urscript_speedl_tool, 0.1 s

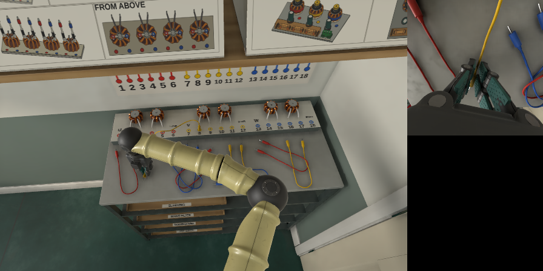R -268 937 445, 1 100 -1, 97 -1 -24, 11. Base. Camera 965, -2 84 54, 100 3 0

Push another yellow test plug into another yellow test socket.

speedl(in_tool([0.034, 0.049, -0.222, 0.04, 0.31, 0.00]), a=5)
rq_move(240)
set_base([0.000, 0.000, 0.00])
